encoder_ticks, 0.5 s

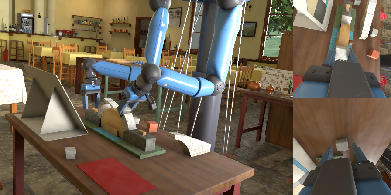R joints 35 -2 100 6 -103 50, 359 -381 850, -1 14 -99, -99 -10 0, 64. L joints -10 -1 105 40 -95 -73, 424 10 939, 0 -65 -76, -100 0 0, 39. Torso joints 763. Base. Camera 1118 947 1227, -64 -74 -20, -77 64 8
2445,2025,3187,2120,873,2620,64,1935,2040,3247,2505,970,1220,39,763,0,0,2048

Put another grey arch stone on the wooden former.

2440,2021,3137,2119,928,2620,64,1940,2035,3231,2509,987,1201,28,763,0,0,2048
